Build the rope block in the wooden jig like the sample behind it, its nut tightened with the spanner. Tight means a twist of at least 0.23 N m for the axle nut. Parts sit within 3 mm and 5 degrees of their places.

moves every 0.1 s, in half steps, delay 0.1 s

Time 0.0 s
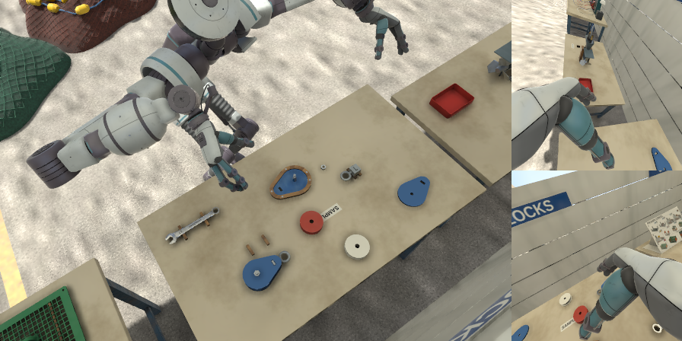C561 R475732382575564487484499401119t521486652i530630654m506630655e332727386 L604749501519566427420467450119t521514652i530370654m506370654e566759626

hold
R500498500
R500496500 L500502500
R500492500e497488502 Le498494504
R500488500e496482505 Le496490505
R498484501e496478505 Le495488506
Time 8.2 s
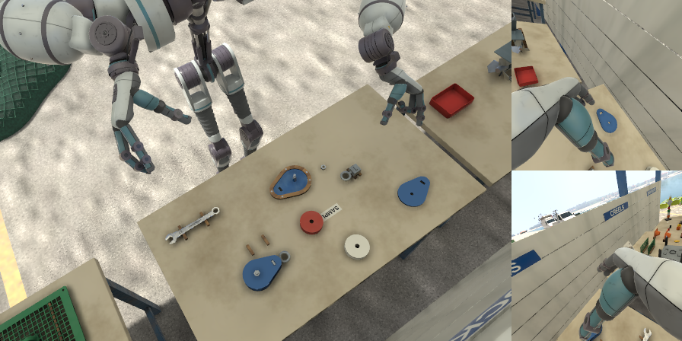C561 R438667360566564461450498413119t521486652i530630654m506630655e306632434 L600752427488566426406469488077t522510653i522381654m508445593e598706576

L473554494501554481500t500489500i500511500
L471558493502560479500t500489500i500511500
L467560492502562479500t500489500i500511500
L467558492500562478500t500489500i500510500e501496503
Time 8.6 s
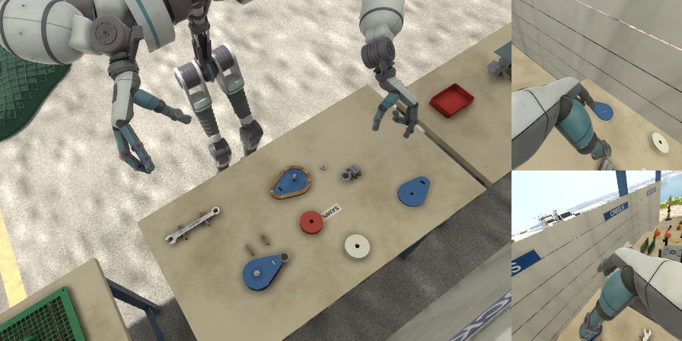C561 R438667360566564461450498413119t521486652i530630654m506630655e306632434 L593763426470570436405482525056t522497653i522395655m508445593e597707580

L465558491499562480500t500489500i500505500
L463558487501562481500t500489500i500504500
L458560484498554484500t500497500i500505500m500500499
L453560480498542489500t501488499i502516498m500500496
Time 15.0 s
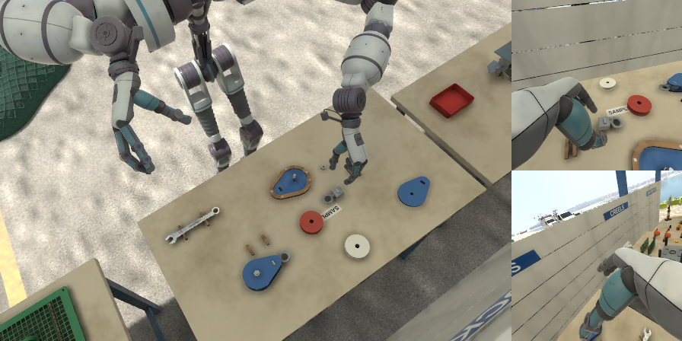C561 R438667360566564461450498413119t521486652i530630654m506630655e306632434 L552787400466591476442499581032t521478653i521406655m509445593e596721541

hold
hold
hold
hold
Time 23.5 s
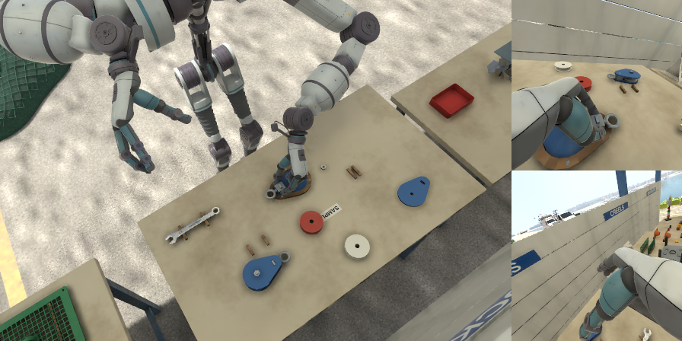C561 R438667361566564461450498413119t521486652i530630654m506630655e306631434 L500802399446577467446499584013t522466653i523419655m509445579e581751532

hold
hold
hold
L501500496
L502500494501498498500
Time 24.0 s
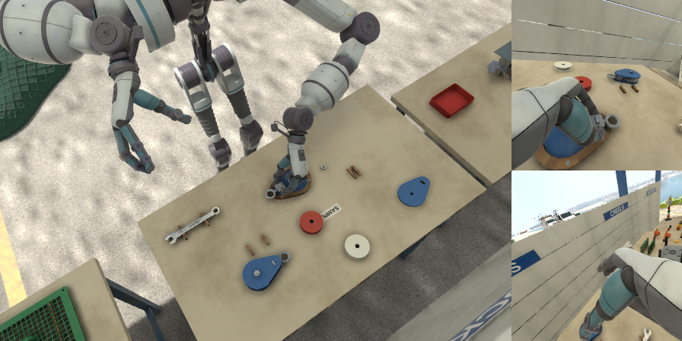C561 R438667360566564461450498413119t521486652i530630654m506630655e306632434 L500802399446577467446499584013t521466653i523419655m509445579e581751532

L502500497t503478493
L502500501
L499500502t503476493i503522493
L497500501i504522493
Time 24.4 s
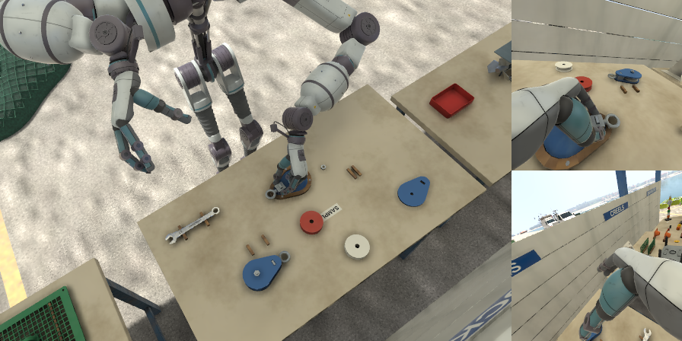C561 R438667360566564461450498413119t521486652i530630654m506630655e306631434 L500802398447578467446499584014t522466653i523420654m509445579e581751532

L498500499
L498502496
Lt503477493
L502502497
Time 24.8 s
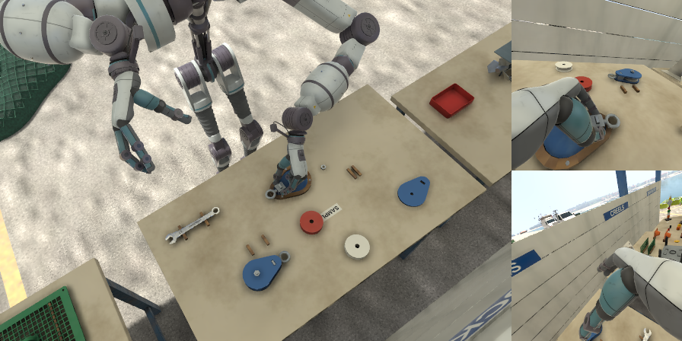C561 R439667360566564461450498413119t521486652i530630654m506630655e306631434 L500802398447578467445499584013t522466653i524420654m509445579e581751532

hold
L501504498
L498502499
hold
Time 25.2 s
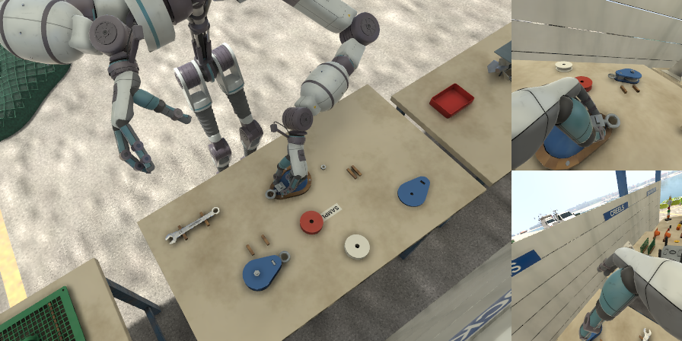C561 R438667360566564461450498413119t521486652i530630654m506630655e306631434 L500803398447578467446499584014t522466653i524420654m509445579e581751532

hold
L498506499t501488497i501511497
Lt500499500i500500501
Lt500501500i500499500
hold
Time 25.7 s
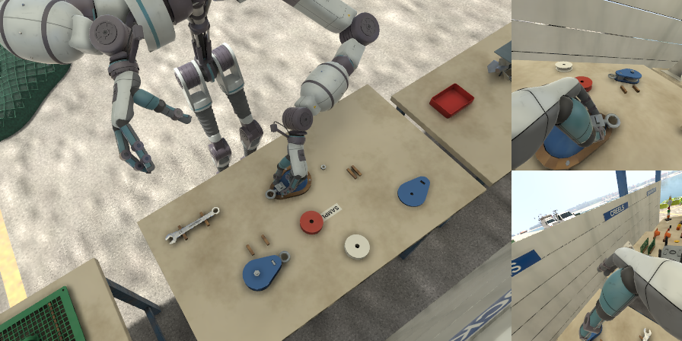C561 R438667361566564461450498413119t521486652i530630654m506630655e306631434 L500803398447578466446499584015t522467653i523419655m509445579e580752532

L499504497t500501500i500500499
L498498499t500501500i500499500
L498482499t500505500i500495500m500500501
L500462500t499509500i498490500m500501506
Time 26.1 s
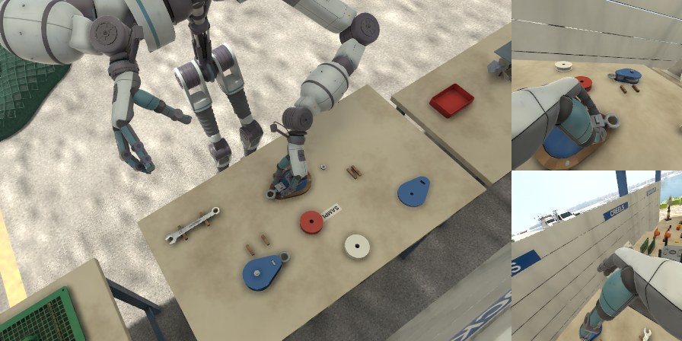C561 R438667360566564461450498413119t521486652i530630654m506630655e306632434 L500802398447578467446498584018t522469653i524417655m509445579e581752532

L505446506t499507500m500500507e517472500
L509442516t500503500i499496500m500500507e523464506
L515438525m500500507e525462517
L520442531t500499500m500500506e525462527
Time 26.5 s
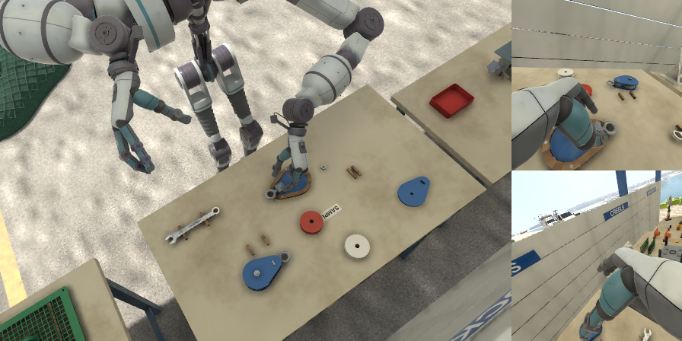C561 R438667360566564461450498413119t521486652i530630654m506630655e306632434 L501791400447578466445499584029t522476653i522408655m509445586e584747532

L517454528m500500505e522468525
L511470520e515476517
L506486509
hold
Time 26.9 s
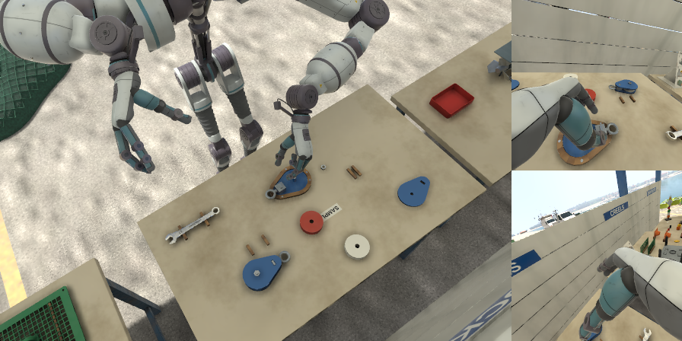C561 R438667360566564461450498413119t521486652i530630654m506630655e306632434 L504782406447578466445499584028t522475653i522409655m509445592e588740537

hold
L498500499
hold
hold
hold
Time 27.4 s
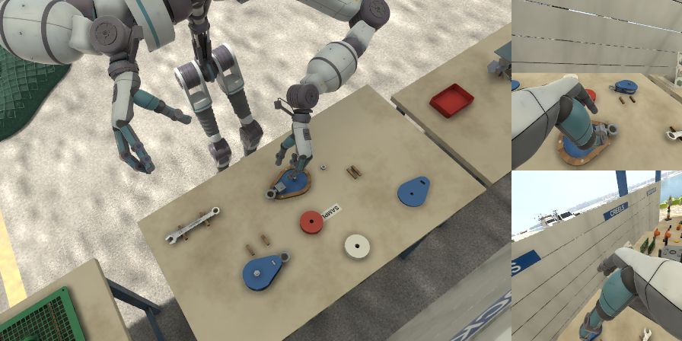C561 R438667360566564461450498413119t521486652i530630654m506630655e306631434 L504782405447578467446499584028t522475653i522409655m509445592e588739537

R500502500501500498500
R501504498504500493500
R501506496508502488500e494514498
R502508494510502485500 L500500500
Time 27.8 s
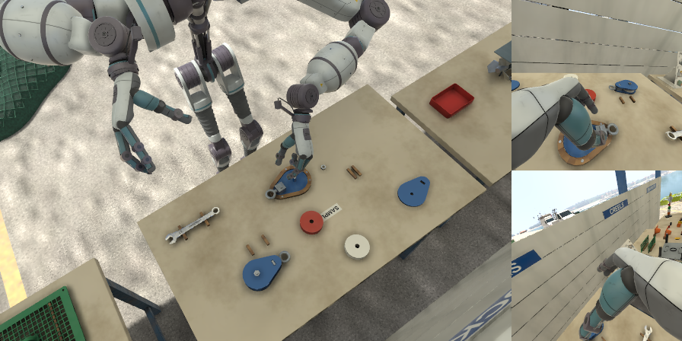C561 R439667360568563462450502413119t521486652i530630654m506630655e305633434 L504782405447578467446499584028t522475653i522409655m509445592e588739537

R503510495513502480500e489522498
R503508495517502475500e487524498
R505510493520504470500e486532495
R506514492524504468500e483538493
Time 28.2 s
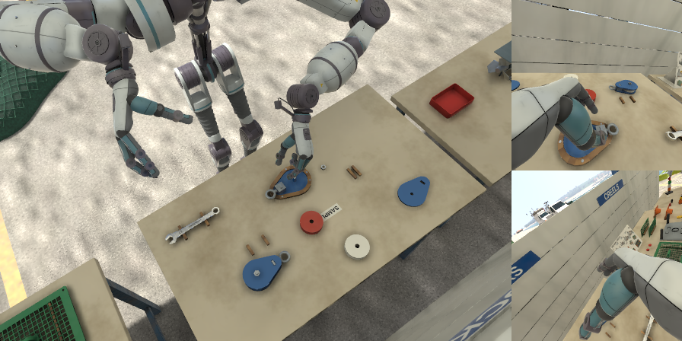C561 R440669359577555467450520415119t521486652i530630654m506630655e303637434 L504781405447578466446499584028t522475653i522409655m509445592e588739537

R507516490528504463500e484546492 L500504500500500500500
R510508490529506457500e483548493
R510512490533506455500e485556490
R511510488537506453500e483562489
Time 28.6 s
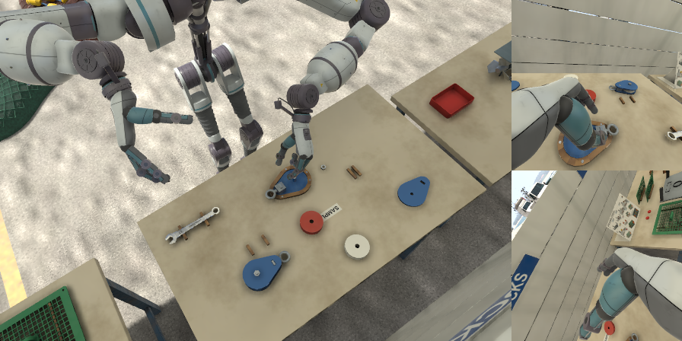C561 R442671357590536474458551425119t521486652i530630654m506630655e300646432 L504782405447578466446499584028t522475653i522409655m509445592e588739537

R513506485540508448500e487564487 L500498500
R514504483543508444500e487570487
R513504480547510442500e491574484
R516500477550510437500e495580482
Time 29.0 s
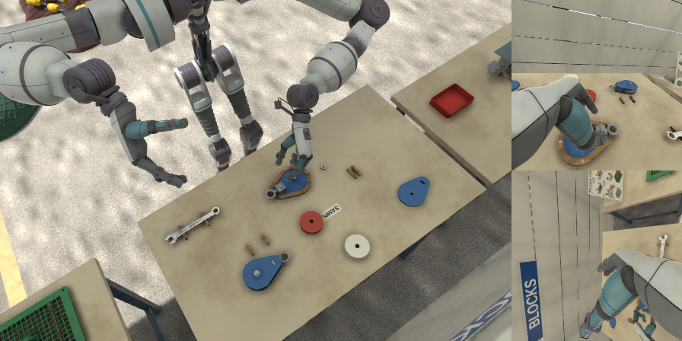C561 R445671354597505475482583448119t521486652i530630654m506630655e297660429 L504782405447578466446499584028t522475653i522409655m509445592e588740538

R515498474553510437500e498582482
R514498469557508435500e504586481
R513496463558508433500e507588478
R514500459562508431500e515590479
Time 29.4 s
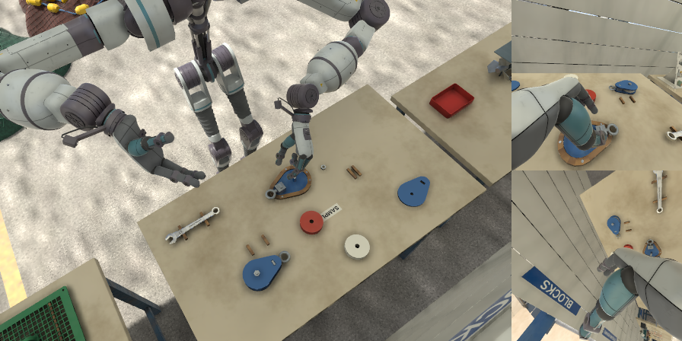C561 R448669347588471463526596486119t521486652i530630654m506630654e296677425 L504781405447578466446499584028t522475653i522409655m509445592e588739538

R513504453564508430500e517590478
R512502450567508430500e527588475
R514512447569506431500e532588474
R515522442572504430500e537588474
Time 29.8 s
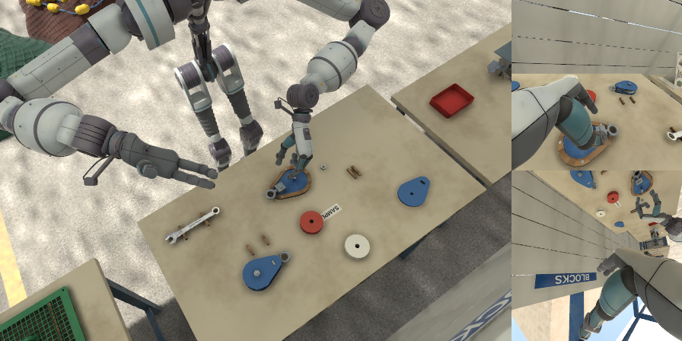C561 R449669336564454439571565526119t521486652i530630654m506630654e300697420 L504782405447578466446499584028t522475653i522409655m509445592e588739537

R517524439572502430500e544586474
R522536440573502431500e552588473
R529546440575502432500
R537554443575500432500
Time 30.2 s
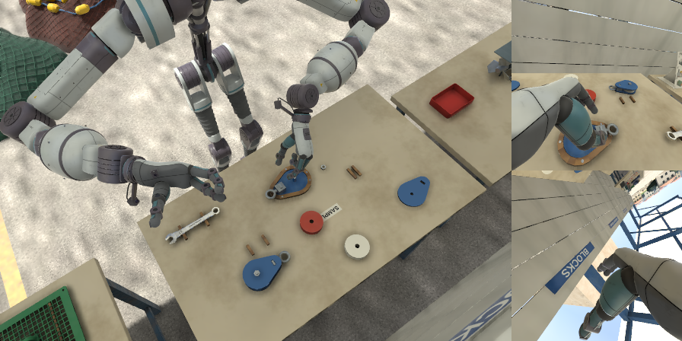C561 R452676321541468415590500544119t521486652i530630654m506630654e310715414 L504782405447578466446499584028t522475653i522409655m509445592e588739537

R543560444575500435500
R551572450574498437500
R558578457573500439500e579572476
R568588464574500441500e579558476
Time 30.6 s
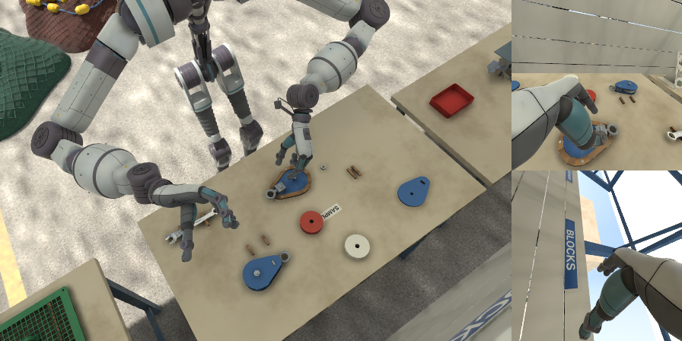C561 R462691309535502406573437526119t521486652i530630654m506630654e325732408 L504781405447578466445499584028t522475653i522409655m509445592e588739537

R575584471572500445500e581550477
R583592481571500449500e584550480
R588596492570500454500e584544482
R594596501568502457500e583538484
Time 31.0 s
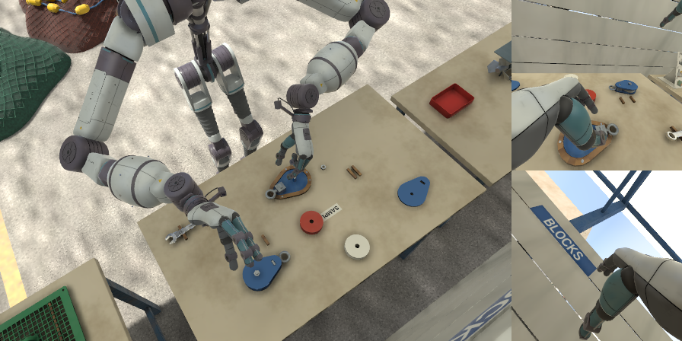C561 R479712304543536417540410482119t521486652i530630654m506630654e343744403 L504782405447578466446499584028t522475653i522409655m509445592e588739537

R597590510563504461500e585532485
R599592521562504465500e584530487
R598586530560504468500e582524490
R595582538557504473500e578518492
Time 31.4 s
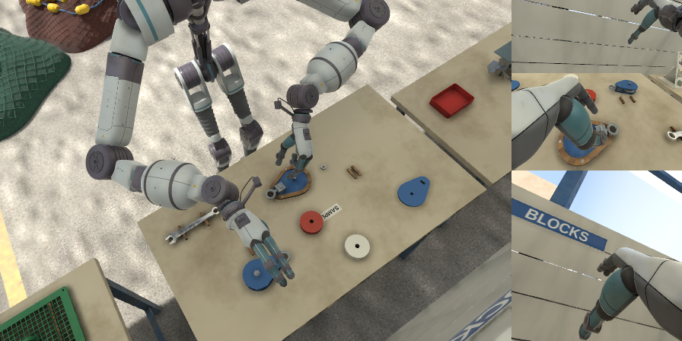C561 R501733307556556440513422439119t521486652i530630654m506630654e361751400 L504782405447578466446499584028t522475653i522409655m509445592e588740537

R592576543555506477500e575514493
R587572547551506482500e572512493
R582562551546506485500e569510494
R576556552542506488500e565506496
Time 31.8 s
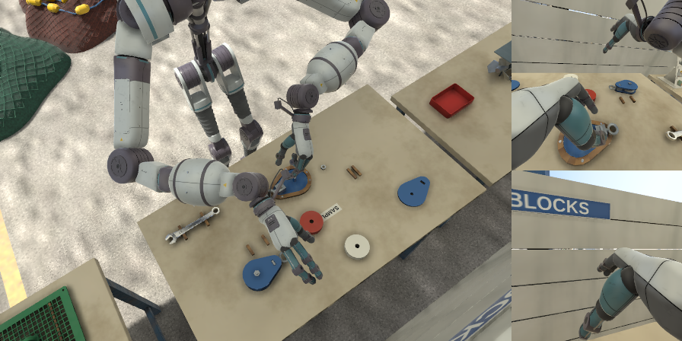C561 R521750318565566462498451413119t521486652i530630654m506630654e378755398 L504782405447578466446499584028t522475653i522409655m509445592e588740538

R569552552538506490500e560502497
R562544552534506492500e554500498
R556540550532506495500e552500499
R549536545528506497500e546500500
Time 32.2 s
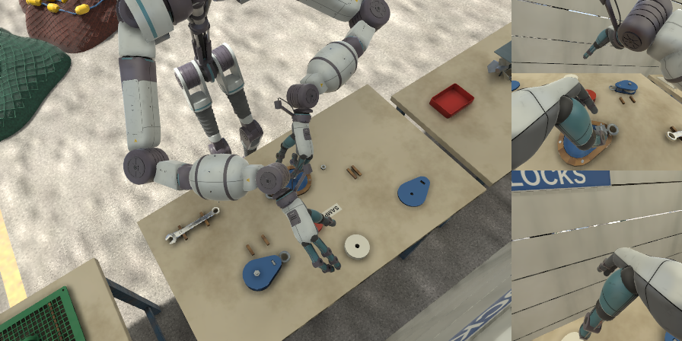C561 R536761330569569478491478403119t521486652i530630654m506630654e391756398 L504782405447578466446499584028t522475653i522409655m509445592e588739537

R541528540523504499500e539498500
R534522535518504498500e532496500
R526520530516504498500e526498501
R520514523513502499500e521498502
